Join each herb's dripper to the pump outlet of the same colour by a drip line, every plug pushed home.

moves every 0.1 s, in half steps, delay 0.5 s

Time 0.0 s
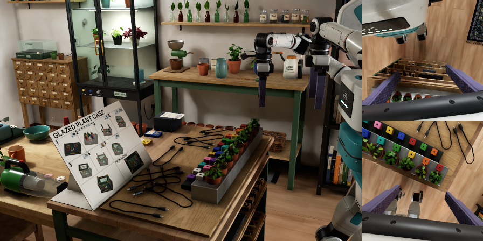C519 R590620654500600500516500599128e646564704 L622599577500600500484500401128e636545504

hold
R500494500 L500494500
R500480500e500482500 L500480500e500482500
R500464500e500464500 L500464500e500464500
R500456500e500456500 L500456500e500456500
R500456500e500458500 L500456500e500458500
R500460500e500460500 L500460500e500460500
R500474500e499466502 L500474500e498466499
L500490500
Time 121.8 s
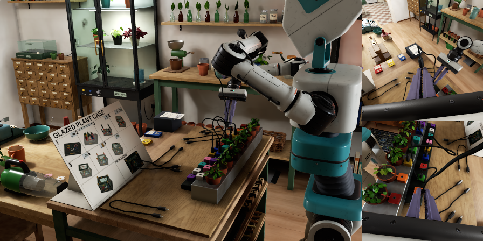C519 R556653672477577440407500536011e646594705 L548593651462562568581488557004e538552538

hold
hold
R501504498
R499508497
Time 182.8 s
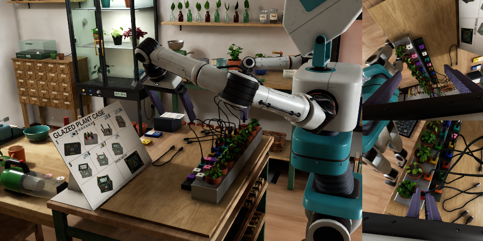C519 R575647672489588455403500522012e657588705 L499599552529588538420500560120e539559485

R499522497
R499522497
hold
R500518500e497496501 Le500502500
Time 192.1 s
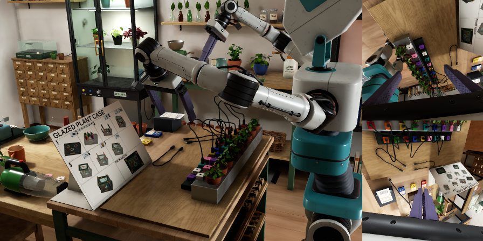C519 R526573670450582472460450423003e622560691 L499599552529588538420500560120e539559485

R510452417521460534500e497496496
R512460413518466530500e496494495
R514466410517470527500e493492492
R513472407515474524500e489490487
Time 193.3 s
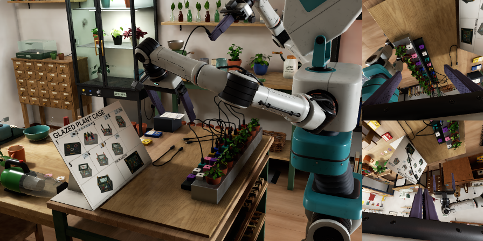C519 R533544614434559454554496416004e618552685 L499599552529588538420500560120e539559485

R507504465
R503502477
R501500485
hold
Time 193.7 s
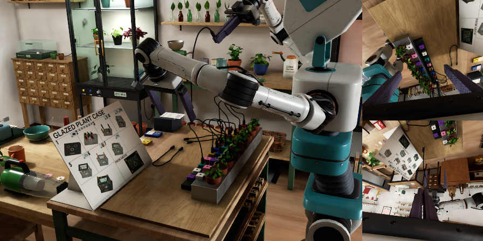C519 R535544597433558454557500418004e615547679 L499599552529588538420500560120e539559485

hold
R500500500
hold
hold
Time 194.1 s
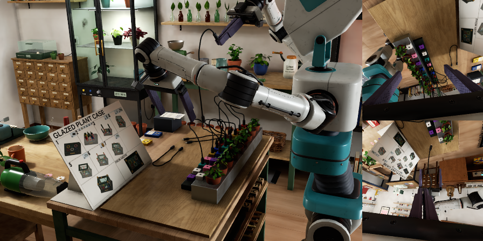C519 R536545590433558453557500418004e613545677 L499599552529588538420500560120e539559485

hold
hold
hold
hold
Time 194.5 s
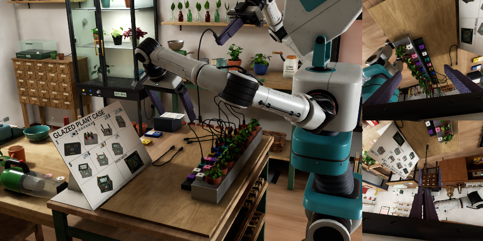C519 R536545590433558453557500418004e613545677 L499599552529588538420500560120e539559485

hold
hold
hold
hold
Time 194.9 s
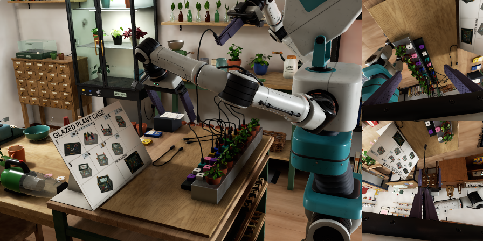C519 R536545590433558453557500418004e613545677 L499599552529588538420500560120e539559485

hold
hold
hold
hold
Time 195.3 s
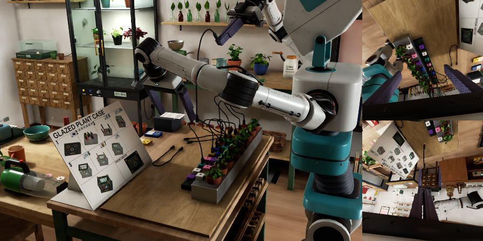C519 R536545590433558453557500418004e613545677 L499599552529588538420500560120e539559485

hold
hold
hold
hold
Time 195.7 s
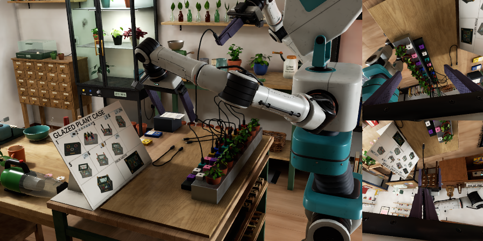C519 R536545590433558453557500418004e613545677 L499599552529588538420500560120e539559485

hold
hold
hold
hold
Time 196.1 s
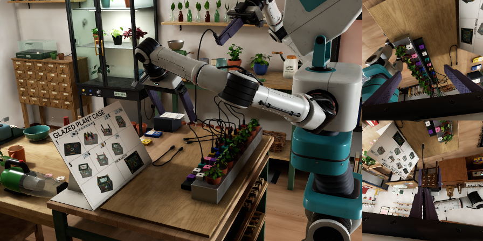C519 R536545590433558453557500418004e613545677 L499599552529588538420500560120e539559485

hold
hold
hold
L504508514505500498460
L512518529511500497460
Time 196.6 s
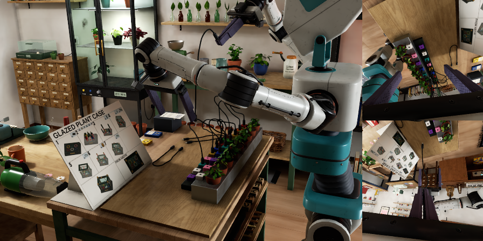C519 R536545590433558453557500418004e613545677 L499599552529588538420500560120e539559485

L521530550519500494460
L529538570525500491460
L532540576526502489460
L533536574523502492460
L537526567516500495460e496512500
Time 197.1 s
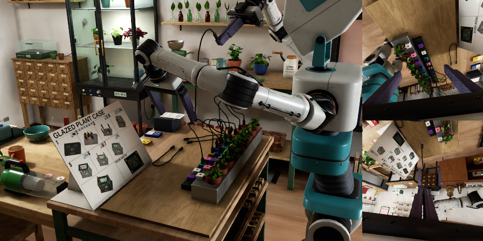C519 R536545590433558453557500418004e613545677 L500601555530586541420499560107e539561484

L537514558508500497471
L532504546
L528502537
L518500525
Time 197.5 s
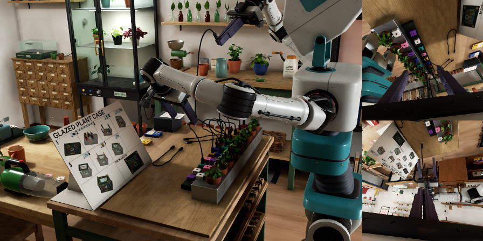C519 R536545590433558453557500418004e613545677 L507610571536575555421493561063e537568482

L510498515
hold
L502500501
L500500500501500498466
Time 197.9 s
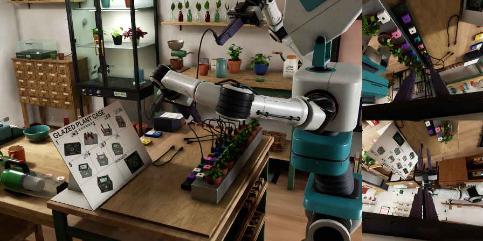C519 R536545590433558453557500418004e613545677 L514612582537573558421492560034e536567484

hold
hold
hold
hold
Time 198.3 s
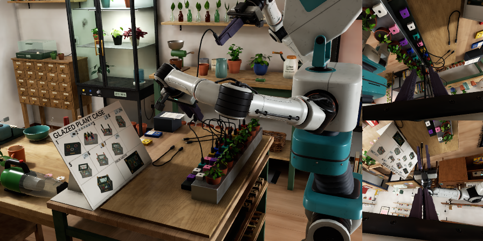C519 R536545590433558453557500418004e613545677 L516612584537573558421492560034e536567485

hold
hold
hold
R501508503499502502500 L505506498
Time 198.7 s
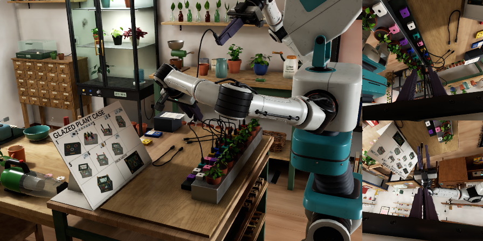C519 R536545590433558453557500418004e613545677 L516612584537572558421492560012e536567485

R502518505496504503500 L509514496
R502532510496506503500 L515524492497500501500
R500546513495508502500 L522536489496500500500
R501562519492510503500 L528546485494500499500
R502574522491514504500e527530539 L529552484492498498500
R503582524491514504500e530532538 L528556485492498498500
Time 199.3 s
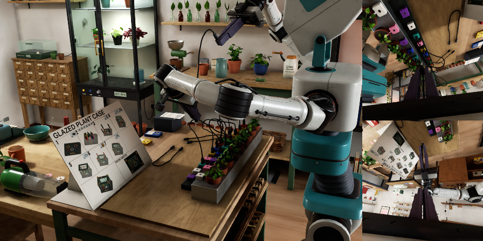C519 R537546590432557454556500417004e614547678 L517613583537572558421492560011e536568484

R505584525489514503500 L523560487494500499500
R503584524489514503500 L516560495494500499500
R501580523489514503500 L512560499494500499500
R501566519491512504500 L513554505496500500500e493504510
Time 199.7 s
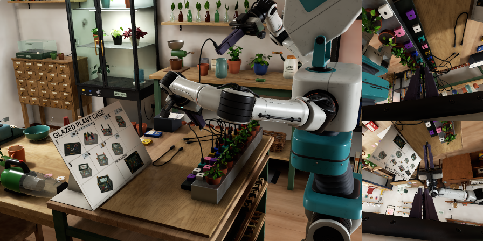C519 R537558594428553456550497414004e618553686 L522621581537575555420495560011e538570480

R502552517494510503500 L518546509
R503536511495506502500 L520532513
R502522505497504501500 L520520513
R499510502 L515510510
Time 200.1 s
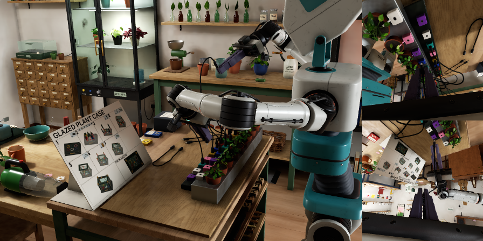C519 R538576599421547460541491409004e622562693 L526634579538577552420499560011e537574479

L510506507
R500500500500500500500 L505502503
L502500501
hold
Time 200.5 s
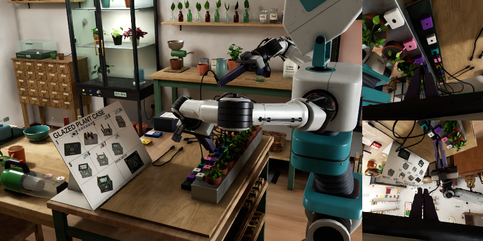C519 R538587602418543463535487407004e623568695 L530644581538578551420500560011e536575481

hold
L501504498
L501510498
L501514498
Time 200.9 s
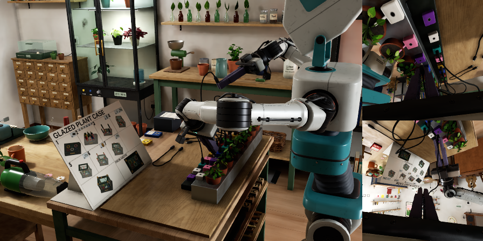C519 R538587602417543463534487407004e623568695 L532645582538578551420500560011e536575481

L501514498
L500514500
L500514500
L500514500497500501500
hold
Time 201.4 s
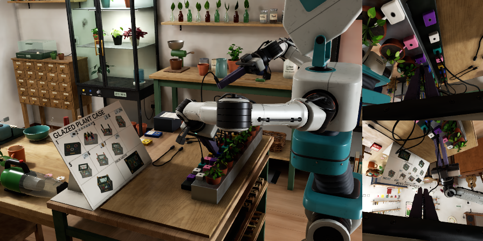C519 R538587602417543463534487407004e623568695 L532646582538578551420500560011e536576481

hold
hold
L500504500
L498494499
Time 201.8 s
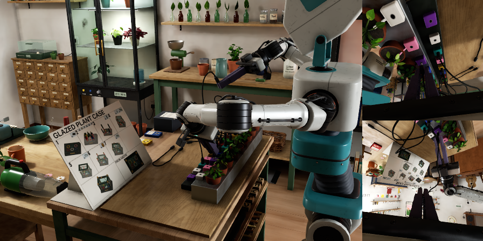C519 R538587602417543463534487407004e623568695 L532647582538577551420499560011e536576481

L498490499
L499492497
L499504497
L498512499
L500514500
